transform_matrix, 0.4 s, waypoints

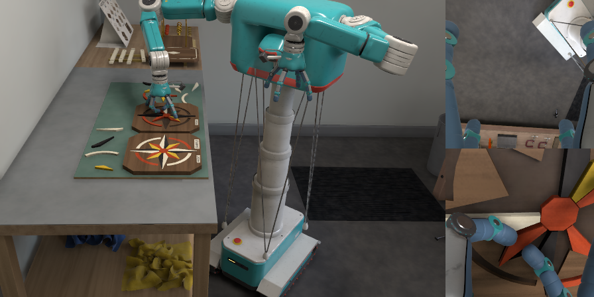R 352 -360 29, 0 3 -100, 99 -12 0, 12, tips 0 -13 111, 86 0 116, 0 13 111, -87 0 115. L 404 207 292, 0 0 -100, 0 -100 0, 126, tips 0 73 123, 73 0 123, 0 -73 123, -73 0 123. Base. Camera 1548 732 793, -73 -47 -50, -57 82 5
right matrix: 0.116 0.993 0.000 0.352 0.993 -0.116 0.027 -0.360 0.027 -0.003 -1.000 0.029; gripper: 0.012; thumb: 0.000 -0.013 0.111; index: 0.086 0.000 0.116; middle: 0.000 0.013 0.111; ring: -0.087 0.000 0.115
left matrix: 1.000 0.000 -0.002 0.404 0.000 -1.000 0.000 0.207 -0.002 0.000 -1.000 0.292; gripper: 0.126; thumb: 0.000 0.073 0.123; index: 0.073 0.000 0.123; middle: 0.000 -0.073 0.123; ring: -0.073 0.000 0.123
base: 0.000 0.000 0.000

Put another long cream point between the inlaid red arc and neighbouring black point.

right matrix: 0.117 0.993 -0.001 0.337 0.993 -0.117 0.030 -0.368 0.030 -0.005 -1.000 0.051; gripper: 0.015; thumb: 0.000 -0.014 0.111; index: 0.092 0.000 0.112; middle: 0.000 0.015 0.111; ring: -0.091 0.000 0.112
left matrix: 1.000 0.000 -0.001 0.404 0.000 -1.000 0.000 0.207 -0.001 0.000 -1.000 0.293
base: 0.000 0.000 0.001
